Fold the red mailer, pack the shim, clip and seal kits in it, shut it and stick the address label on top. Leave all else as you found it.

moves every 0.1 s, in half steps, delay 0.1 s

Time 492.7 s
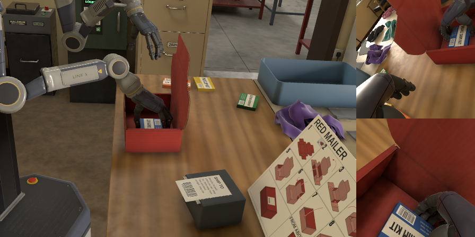C529 R493663529500600500599500514069t515507624i521591626m504591625r487591622l472590609e399623487 L479629604500600500422500563096t515512623i521395624m504394626r487393622l472395602e409632639

R496458499t500488500i500508500m500507500r500507500
R496434499i500503500m500504500l500507497
R490424499t500497500l500504498e524478481
R483426498
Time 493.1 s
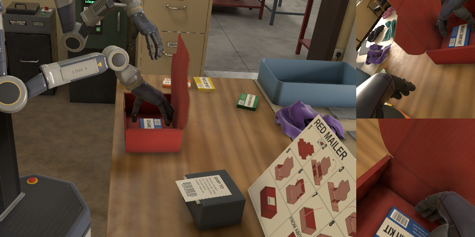C529 R493654529501600500599499514089t515495624i521600626m504599625r487599622l472597606e401622486 L479629604500600500422500563096t515512623i521395624m504394626r487393622l472395602e409632639

R470432488
R454440476 L504502501500498500500
R438456458500498500500 L537514510500486500500
R428470442499496501500e437514482 L573526522500472500500
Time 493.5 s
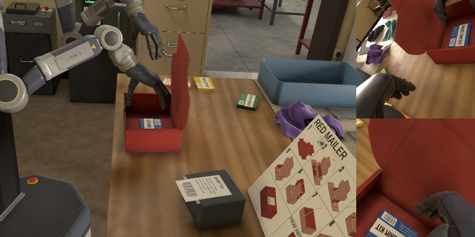C529 R486640527501600500599499513088t515495624i521598626m504599625r487599622l472599605e401620482 L479629604500600500422500562096t515512623i521395624m504394626r487393622l472395602e409632639

R424478435500496503500e428514486 L593532528500466500500
R424480432500496503500e424516496 L595532528501464499500
R424480432499496501500e425516503 L595532528500464497500
R422480431500496500500e427514507 L594534529500466497500
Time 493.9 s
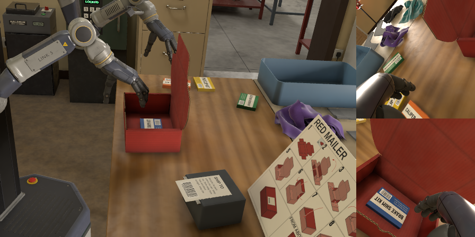C529 R471634513501600500599499516088t515495624i521598626m504599625r487599622l472599605e385624480 L498636610499600500409499542096t515512623i521395624m504394626r487393622l472395602e416629642

R422480431501494501500e432510510 L594534529500466497500
R428482437 L594532526500464497500
R455488460 L594532526501464499500
R483496486499498501500 L594532529501464499500
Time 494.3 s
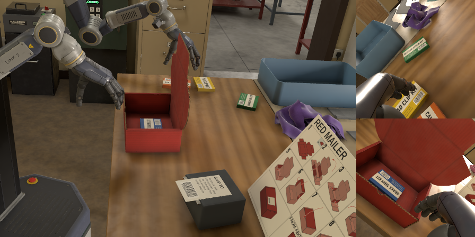C529 R455629498501600501598499519088t515495624i521598626m504599625r487599622l472599605e370627483 L518643615499600500402499518096t515512623i521395624m504394626r487393622l472395602e427625644

L595534528500464497500
L588532526500468497500
L553518517500480497500
R497500500 L516502507
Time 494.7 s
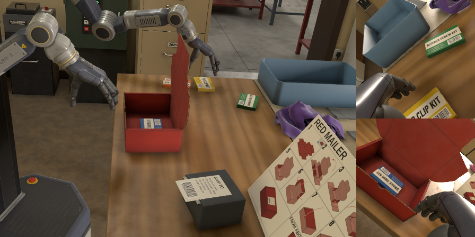C529 R453629497500600500598500520088t515495624i521598626m504599625r487599622l472599605e368627483 L539651621499600500400499492096t515512623i521395624m504394626r487393622l472395602e440618642

hold
L497498500
Lt500494501i500504501m500504499r500504500l500503502
L503510497500498500500i500510501m500511499r500511500l500508504
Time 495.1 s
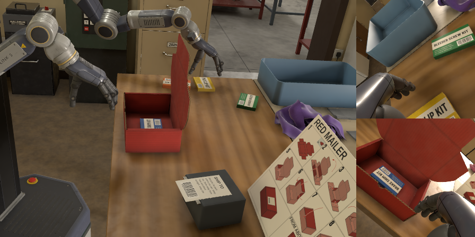C529 R453629497500600500598500520088t515495624i521598626m504599625r487599622l472599605e368627483 L541651622500600500401500489096t515512623i521395624m504394626r487393622l472395602e442617642

L504518496500496500500t500493501i500505500
L504522496500496500500t500495501m500505500r500504500l500502501
L501522496i500501499m500502500r500502500l500500501
L500520497i500503500l500501501
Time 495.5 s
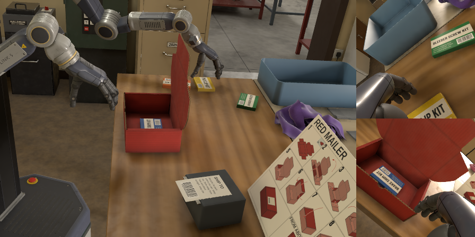C529 R453629497500600500598500520088t515495624i521598626m504599625r487599622l472599605e368627483 L542655621500600500401500487087t515505624i521402625m504404625r487404622l472403606e442617641

L499518499
L499518501t499500499e500498503
L499516501i500502500
L499514501t500495501i500504501m500502501
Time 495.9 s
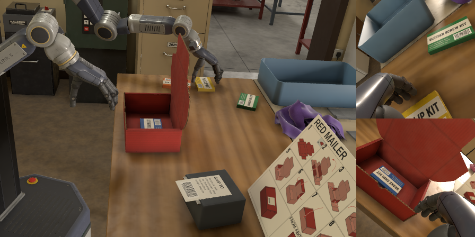C529 R453629497500600500598500520088t515495624i521598626m504599625r487599622l472599605e368627483 L542659621500600500401500487083t515503625i521405625m504405625r487405622l472404606e442618640

L497516500t500499499i500499500m500500501
L499514499t500500499i500498500m500499500
L499510499
L499504501t500501500
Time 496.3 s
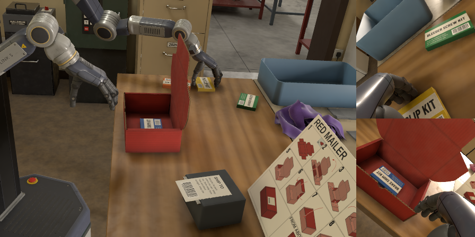C529 R453629497500600500598500520088t515495624i521598626m504599625r487599622l472599605e368627483 L543663621500600500401500487080t515501624i521406625m504406626r487405622l472404606e441618640

L499502501500498500500
hold
hold
Lt500495500i500504500m500505500r500503500l500502501
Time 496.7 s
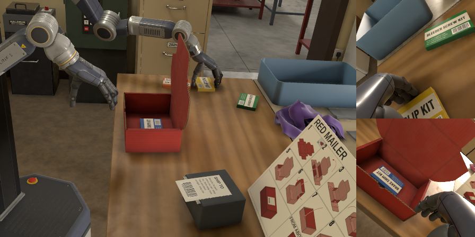C529 R453629497500600500598500520088t515495624i521598626m504599625r487599622l472599605e368627483 L543663621500600500401500486081t515502624i521405625m504405625r487405622l472404606e441618640

L496502502t500487500i500512500m500512500r500511500l500509503
Li500512500m500512500r500511500l501510503
Lt500497500i500501500m500501500r500506500l501506501
Lt500489500i500503500m500500501r500501500l500502500
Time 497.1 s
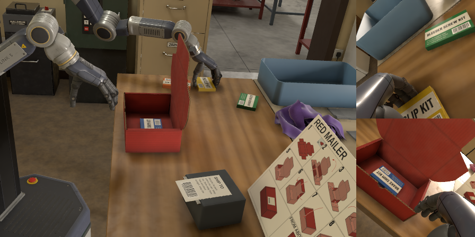C529 R453629497500600500598500520088t515495624i521598626m504599625r487599622l472599605e368627483 L543663621500600500401500486067t515495624i521413625m504413625r487414622l473413609e441618640

Lt501480499i500507500m500502500r500501500
Lt501477498i500510500m500504500
L497502500t500477498i500513500m500507500l500501500
Lt500477498m500508500r501503500l500503500
L494502500
hold
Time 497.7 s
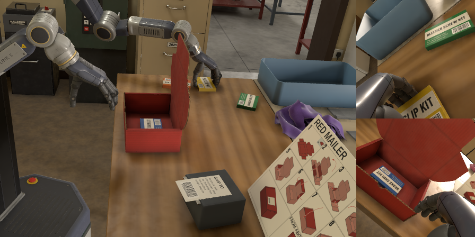C529 R453629497500600500598500520088t515495624i521598626m504599625r487599622l472599605e368627483 L542663621500600500401500486065t516492624i521413626m504412625r487412622l472416609e441618640

hold
L497496500
L497468500
L497432500
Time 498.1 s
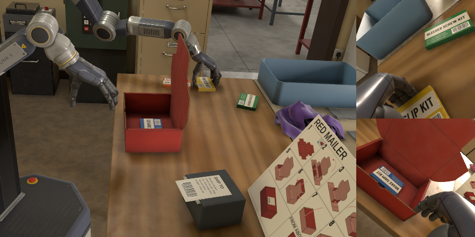C529 R453629497500600500598500520088t515495624i521598626m504599625r487599622l472599605e368627483 L542663621500600500401500486065t516492624i521413626m504413625r488412622l472417609e441619640

L497408500
L491402497500504500500
L463412490500514500500e500492520
L433428483500524500500
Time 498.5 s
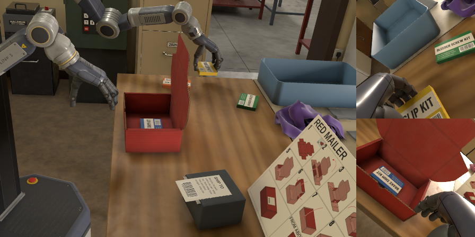C529 R453629497500600500598500520088t515495624i521598626m504599625r487599622l472599605e368627483 L541644620500600500401500488065t516492624i521413626m504413625r488413622l472417609e443616642

L410452478500532500500
L399470473499538501500
L395482471500540503500
L395486471501540501500
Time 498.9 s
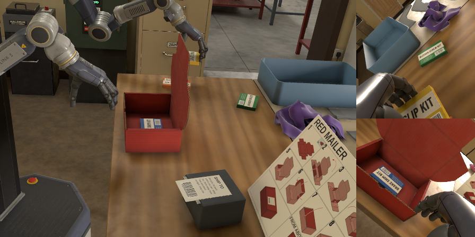C529 R453629497500600500598500520088t515495624i521598626m504599625r487599622l472599605e368627483 L521634615501600500401501513065t516492624i521413626m504413625r488413622l472417609e434621645

L396488470499538501500e443528498
L397488468499538501500
L403490463500540503500
L411494454500540503500
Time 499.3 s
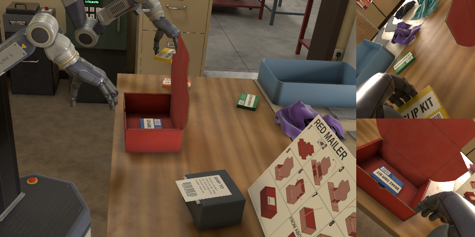C529 R453629497500600500598500520088t515495624i521598626m504599625r487599622l472599605e368627483 L499631609501600500409501540065t516492624i521413626m504413625r488413622l472417609e421628644

L425496442500540503500
L436500431500540500500
L453504416500540500500
L468506406499538501500
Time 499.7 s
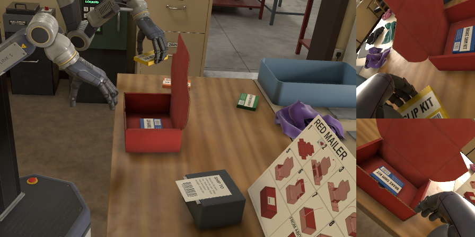C529 R453629497500600500598500520088t515495624i521598626m504599625r487599622l472599605e369627483 L484631595501600500425501566065t516492624i521413626m504413625r488413622l472417609e415631640

L486508398499536501500e548484505
L498512395499532501500
L505512394500530500500
L508512394500530500500
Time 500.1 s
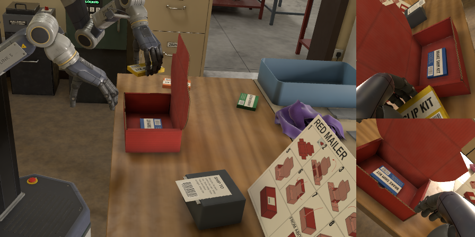C529 R453629497500600500598500520088t515495624i521598626m504599625r487599622l472599605e369627483 L482633573500600500444500583065t516492624i521413626m504413625r488413622l472417609e424628640

L508512394499530499500
L509512392497530500500
L510512394497530500500
L509512395499530499500
